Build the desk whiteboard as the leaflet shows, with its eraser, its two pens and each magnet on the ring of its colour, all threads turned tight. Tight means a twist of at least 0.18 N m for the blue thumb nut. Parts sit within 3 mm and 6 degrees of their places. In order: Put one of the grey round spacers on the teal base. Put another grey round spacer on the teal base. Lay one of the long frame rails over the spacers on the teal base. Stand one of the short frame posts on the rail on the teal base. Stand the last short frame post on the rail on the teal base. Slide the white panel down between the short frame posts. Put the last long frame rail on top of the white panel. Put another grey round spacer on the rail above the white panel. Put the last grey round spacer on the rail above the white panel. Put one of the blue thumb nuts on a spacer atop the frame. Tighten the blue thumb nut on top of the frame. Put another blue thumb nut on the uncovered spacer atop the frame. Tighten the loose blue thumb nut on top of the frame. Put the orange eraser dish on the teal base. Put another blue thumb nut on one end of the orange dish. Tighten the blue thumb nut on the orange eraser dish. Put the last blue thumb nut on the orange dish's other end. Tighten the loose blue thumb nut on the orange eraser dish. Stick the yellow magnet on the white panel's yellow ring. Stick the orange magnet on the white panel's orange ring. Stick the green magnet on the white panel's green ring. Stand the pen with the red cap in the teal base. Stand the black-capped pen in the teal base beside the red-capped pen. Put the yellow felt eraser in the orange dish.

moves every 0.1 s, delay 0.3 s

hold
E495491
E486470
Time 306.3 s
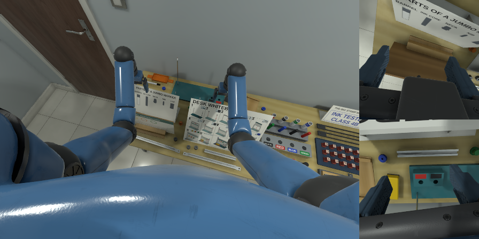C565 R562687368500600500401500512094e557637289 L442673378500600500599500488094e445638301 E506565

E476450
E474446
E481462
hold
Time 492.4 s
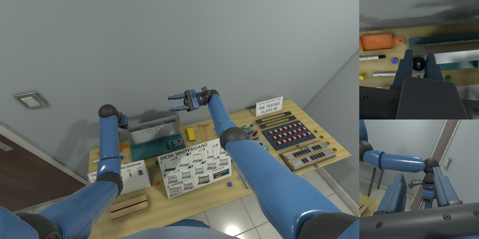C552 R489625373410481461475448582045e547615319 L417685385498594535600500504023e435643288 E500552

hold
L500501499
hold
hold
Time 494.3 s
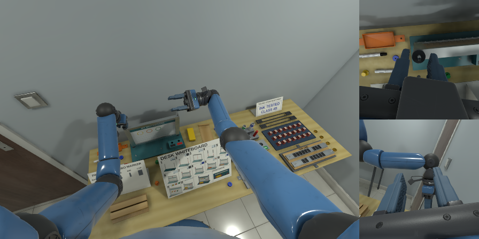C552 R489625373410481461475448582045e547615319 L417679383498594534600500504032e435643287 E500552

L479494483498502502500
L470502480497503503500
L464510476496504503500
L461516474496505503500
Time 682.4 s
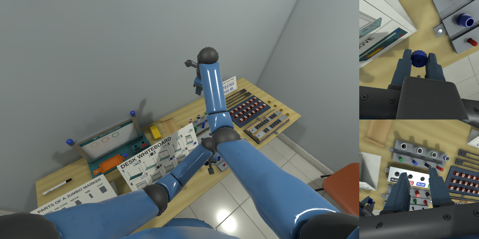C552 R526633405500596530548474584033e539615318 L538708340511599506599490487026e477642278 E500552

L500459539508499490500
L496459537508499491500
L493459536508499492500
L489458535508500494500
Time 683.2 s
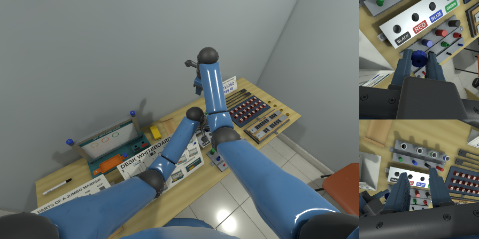C552 R526633405500596529548474584033e539615318 L538676372538588529593464488026e473637290 E500552

L457478522505499505500
L451487516503498507500
L447496509500498508500
L445505502498497510500
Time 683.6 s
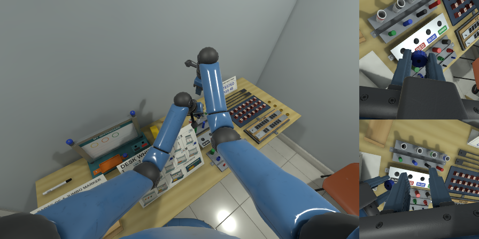C552 R526633405500596529548474584033e539615318 L525658387540583539591464482026e469635296 E500552

L445513494495496511500
L448517488493496511500
L451521482492496510500
L454523476491497510500
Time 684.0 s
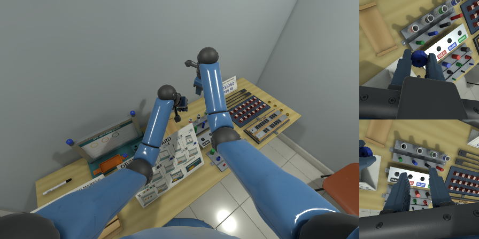C552 R526633405500596529548474584033e539615318 L505655392531586542595473484026e462635297 E500552

L460524471489498510500
L466522468489498508500
L474520469490499507500
L480516471491500506500
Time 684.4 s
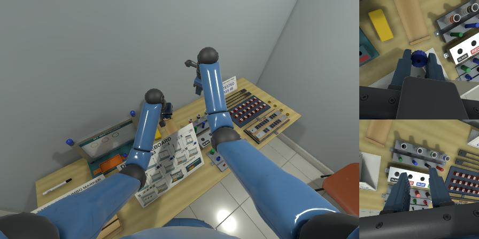C552 R526633405500596529548474584033e539615318 L480664385513594532599489492026e456639293 E500552

L487512475492501504500
L492508480494501503500
L496504489
L499501496498500500500
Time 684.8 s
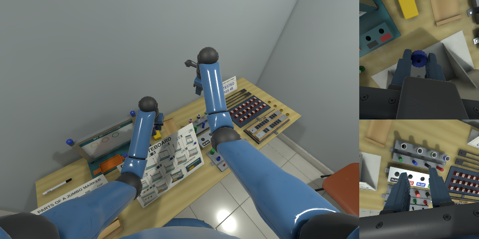C552 R526633405500596529548474584033e539615318 L468673371502598518600499494026e453643287 E500552

hold
L500500501500500500500
B500500501
B498505510
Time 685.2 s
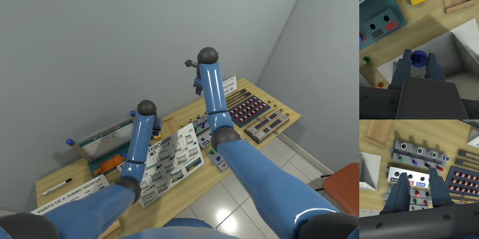C552 R526633405500596529548474584033e539615318 L465676366500599512600501494026e452644285 E500552

B493513526
L498499499 B488522542
B484529555
B482533562
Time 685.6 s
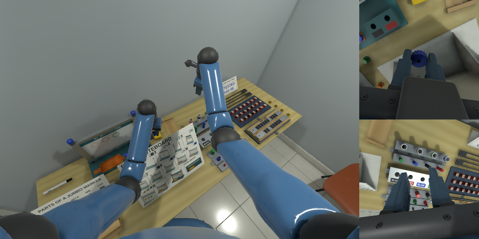C552 R526633405500596529548474584033e538615318 L465676366500599511600501494026e451644285 E500552

B482532562
B485528555
B488521544
B492513528
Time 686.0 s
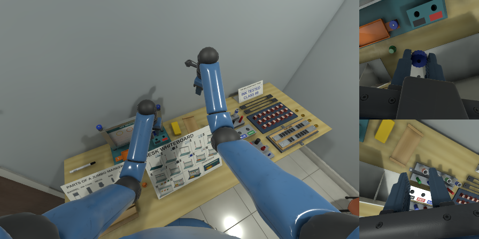C552 R526633404500596529548475584033e539614317 L465676366500599511600501494026e452644285 E500552

hold
hold
hold
hold
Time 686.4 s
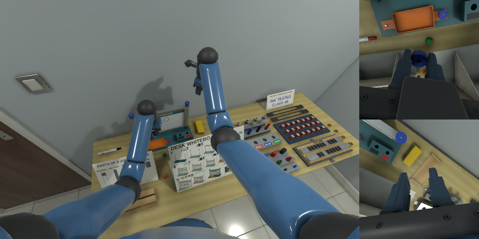C552 R527632405500596530548474584033e541615319 L466676366501599512600500494026e454644286 E500552

hold
hold
hold
hold
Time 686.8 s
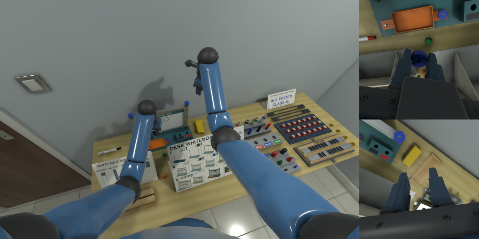C552 R526633404499596529548475584033e538614317 L465676366499599511600501494026e451644285 E500552

hold
hold
L495509502499505501500
L488519504498510501500
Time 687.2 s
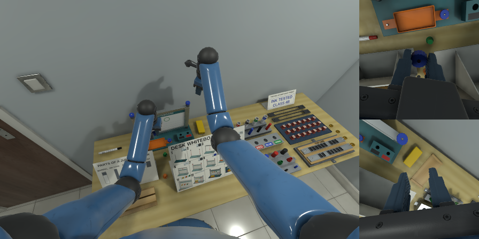C552 R526633405500596530548474584033e540615318 L465675366500599512600501494026e453644286 E500552

L483526505498513501500
L480531506498515501500
L479535504498517501500
L479535502498518501500
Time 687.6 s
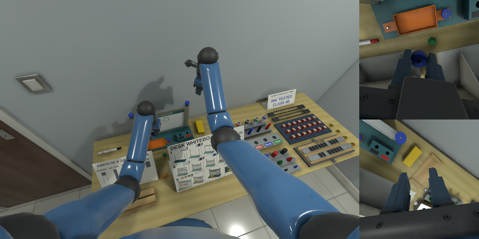C552 R526633405500596529548474584033e539615318 L463680367500600510599502486026e451644285 E500552

L480534499497517501500
L481532498498515501500
L483527497498513500500
L485523496498512500500
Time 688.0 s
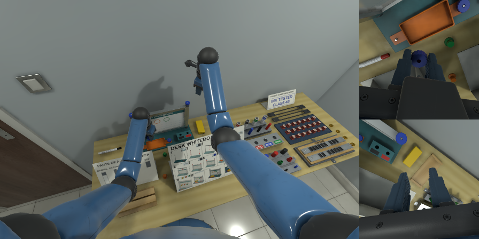C552 R526633405500596529548474584033e539615318 L455693369500600507594502465026e448644286 E500552

L489518496499509500500
L492514496500507500500
L496507498
hold
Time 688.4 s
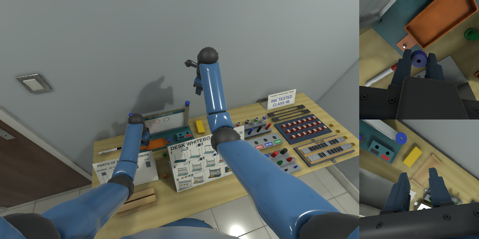C552 R526633405500596529548474584033e539615318 L446707368501600502582500443026e445644287 E500552

hold
hold
hold
L499500499
hold
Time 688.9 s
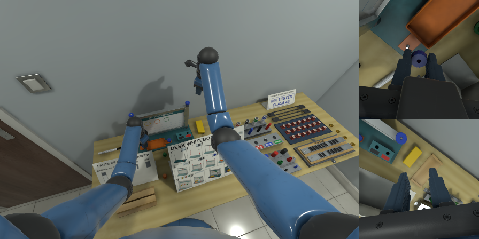C552 R526633405500596529548474584033e539615318 L444711367501600502578500438026e444644286 E500552

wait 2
L493504504499504500500
L488508507498507501500
L489512507498506501500
L492514505
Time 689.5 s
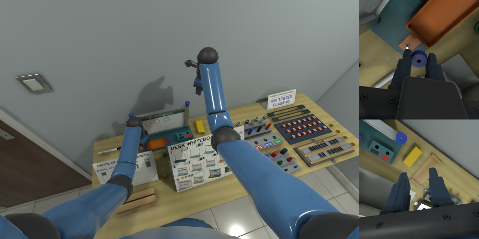C552 R526633405500596529548474584033e539615318 L444711367501600502578500438026e444644286 E500552

L496513502500502500500
L499510500
L500505500
hold
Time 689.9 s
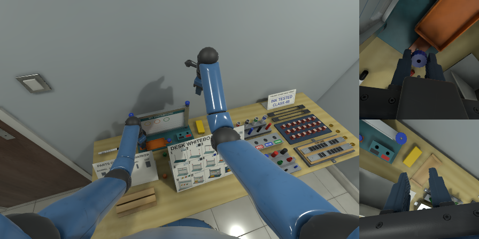C552 R526633405500596529548474584033e539615318 L439717370500600499573499432026e443641292 E500552

hold
hold
L500502499
L500505499
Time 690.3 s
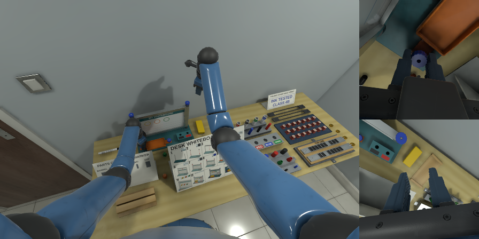C552 R526633405500596529548474584033e539615318 L439719370500600500572499431026e442640293 E500552

L500505500
L500504500
L500502500
hold
hold
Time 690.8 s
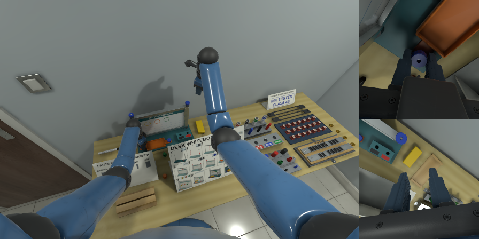C552 R526633405500596529548474584033e539615318 L439721370500600499572499431026e443640293 E500552

L500501500
L500501500500503500500
L500501500500520500500
L500501500500539500500
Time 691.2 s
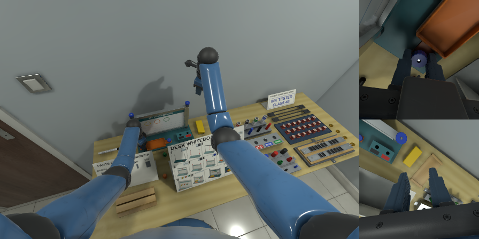C552 R526633405500596530548474584033e539615318 L439722370500600499572499431026e442640294 E500552

L500501500500548500500
L500501500501550500500
L500501500501550500500
L500501499500547500500
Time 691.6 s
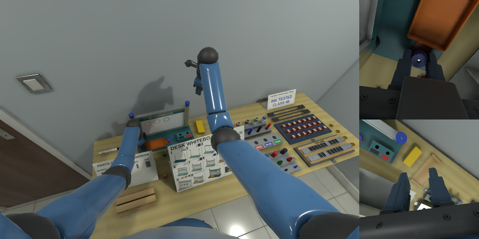C552 R526633405500596530548474584033e539615318 L439722370500600499541499409026e442640294 E500552

L500501499500530500500
hold
hold
hold
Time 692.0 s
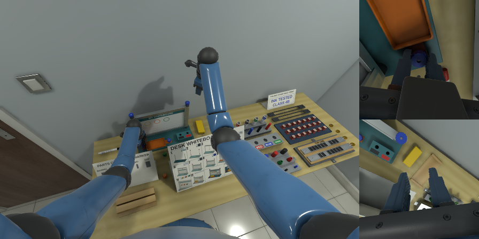C552 R526633405500596529548474584033e539615318 L439722370500600500478500402026e443640294 E500552

L500501499500500500510
L500501499500500500507
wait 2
L498500500500489500500
L495500500500469500500
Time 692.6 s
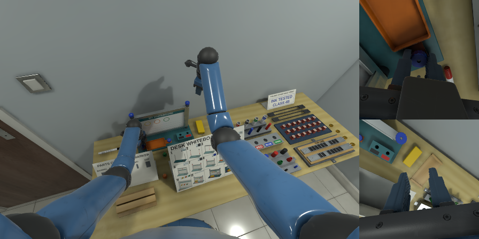C552 R526633405500596529548474584033e539615318 L439722370499600500469500405030e443640293 E500552

L495499499500455500500
L498499498500452500500
L500500497500452500500
L501500497500451500500
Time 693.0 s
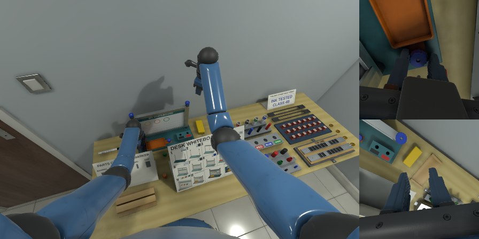C552 R526633405500596529548474584033e539615318 L438722370500600500490499400033e442640293 E500552

L502499498500451500500
L503499498500451500500
L502500499500463500484
L501500499500482500500
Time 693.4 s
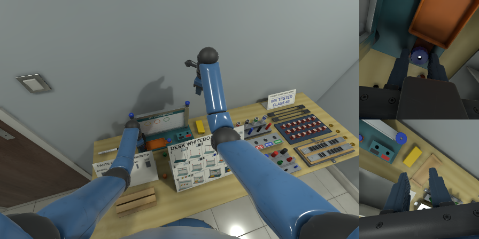C552 R526633405500596529548474584033e539615318 L437722369500600499560500420033e442641292 E500552

hold
hold
hold
hold
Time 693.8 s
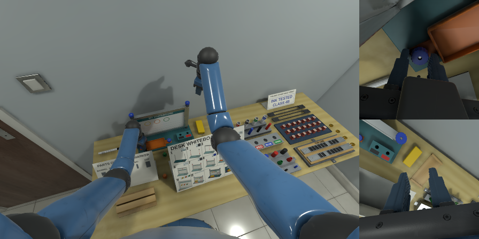C552 R526633405500596529548474584033e539615318 L438722368500600500592500461033e442641292 E500552

L499500500500511500500
L498500501500531500500
L498500502500545500500
L498500502500549500500
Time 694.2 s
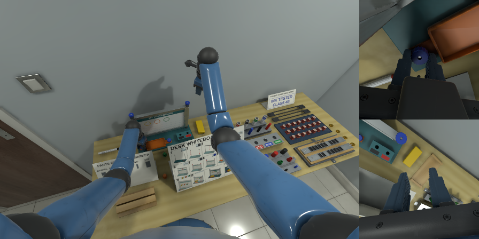C552 R526633405500596529548474584033e539615318 L438722368500600500592500462027e442641292 E500552

L498500502500549500500
L499500503500549500500
L499500503500549500500
L500500503500549500500
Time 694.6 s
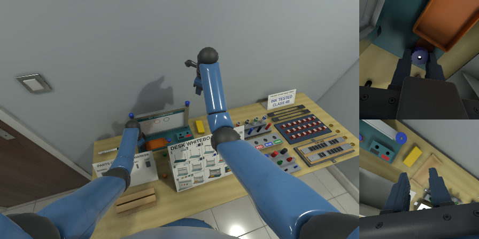C552 R526633405500596530548474584033e539615318 L437722369500600500555500417027e442640293 E500552

L501500503500549500500
L501500502500549499500
L501500502500538499510
L501500501500518500506
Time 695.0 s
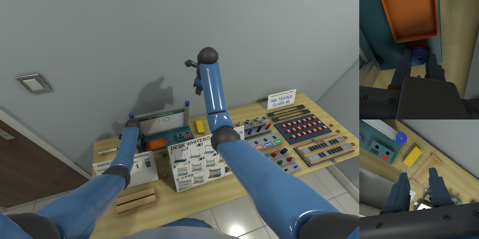C552 R526633405500596530548474584033e539615318 L437722370500600500484500401027e442640294 E500552

hold
hold
hold
hold
